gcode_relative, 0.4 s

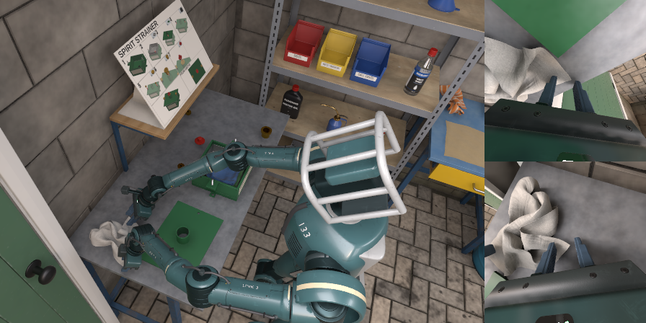R 714 -94 22, 52 24 -82, 41 -91 0, 36. L 664 82 19, 38 13 -91, -33 94 -1, 32. Base. Camera 278 545 1228, 4 -64 -76, -98 -16 9

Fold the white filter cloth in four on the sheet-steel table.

T1 G91 G1 X0.1 Y-0.4 Z-4.1
T2 G91 G1 X0.1 Y0.3 Z-4.1
